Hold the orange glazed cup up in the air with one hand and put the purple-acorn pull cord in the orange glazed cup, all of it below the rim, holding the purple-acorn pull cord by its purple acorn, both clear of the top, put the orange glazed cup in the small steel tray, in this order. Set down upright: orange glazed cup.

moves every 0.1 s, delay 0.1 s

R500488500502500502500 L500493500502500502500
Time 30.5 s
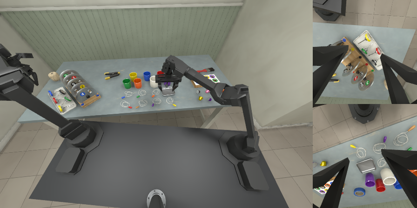C554 R518626369502600499400502506066 L317608361502600498400502506066

R494495500505501503500 L508495504503502502500
R484507500509504503500 L521497511505504502500
R471521501514507504500 L539501520507507502500
R458530500518509504485 L555503529510510502500
R450540500519510504500 L563505534512512502500
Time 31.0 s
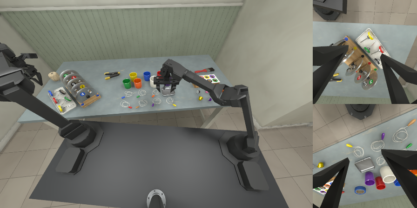C554 R514631370500600507401499512053 L323610364501600502400501510066

R446547502519510504490 L566506536513513502500
R449549504518510505500 L567507537513513502500
R454547508518509506500 L568508537513513501500
R466544509516508506500 L569509537513513501500
R480539510512506505500 L569509535513512500500
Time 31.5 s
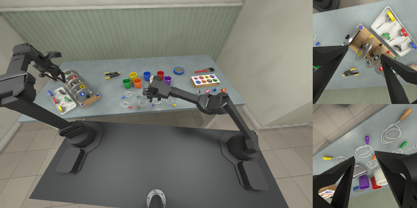C554 R496654370500596529404492526041 L348615379502599515404498526066

R490526508508503505500 L569512535513512500500
R496514506505502503500 L569515536513512499500
L569516537513512499500
R498496503 L568514536512512498494
L568514537511512497500
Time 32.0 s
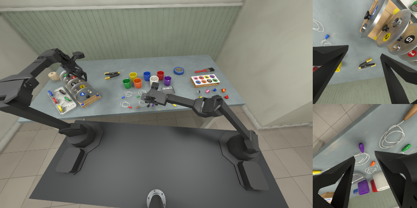C554 R493664373498593537405487529041 L374622393506595530409493541066

L568513538509512496490
L568513540509512495500
L569512542509512495496
L568509544510511494500
L568509544510511494496
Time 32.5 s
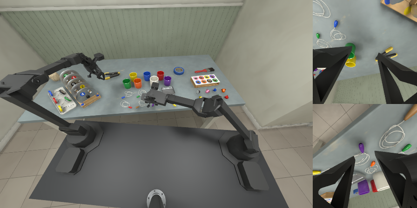C554 R493665373498593537405487529041 L400630407517592537417493555052

L569509542510511493500
L569509541510511493496
L570509540510512493500
L570509539510512493497
L568513538510513492500
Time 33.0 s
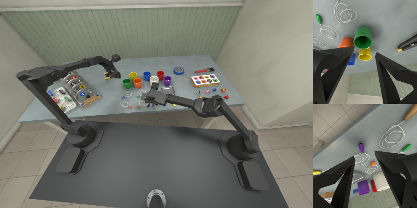C554 R493665373498593537405487529041 L425638422529586541426494566041

L565517537510514490500
L551520532509514490500
L532521525507511490500
L515514518506507492500
L506504513504503494500
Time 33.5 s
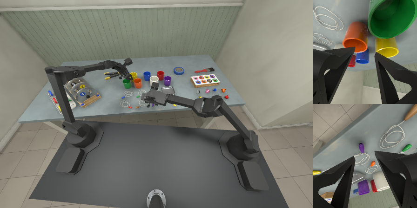C554 R493665373498593537405487529041 L445650432546579540440495579041

L500495512
hold
hold
hold
R497494502501503501495 L504491514504500496493
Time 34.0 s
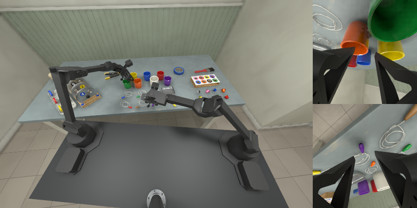C554 R493665373498593537405487529041 L446653433549578540440496580041

R497498503501506502491 L508495520505500495490
R496504505501508502500 L511501524505500494500
R496508507502508503500 L512505523504499494500
R498511510502506502500 L512507519
R499511512502504502500 L510506515
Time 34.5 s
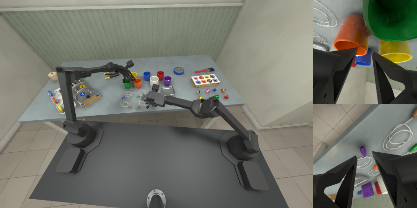C554 R494670373502593536408488537032 L449657437553574541441498581031

R499504512 L509501511504500498500
R499497511502502503500
hold
L505491505
hold
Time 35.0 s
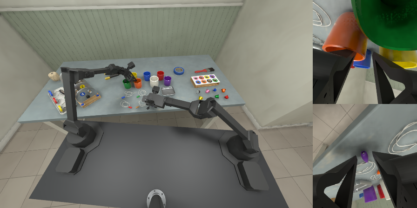C554 R494675375503593536409488539032 L450661439554573542440498580031

L505490505
R497493507 L508492507
R497496507502501502488 L512493508503500499489
R497497508 L512493508
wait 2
R498493507502501503479 L505487507503500499480
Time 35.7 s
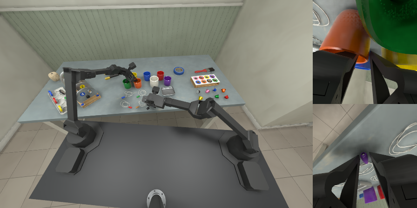C554 R494676375503593536409488539021 L452662440554573542441498580020

hold
hold
hold
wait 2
R501476505502502504500 L504468505
R502457505503504508500 L505449505
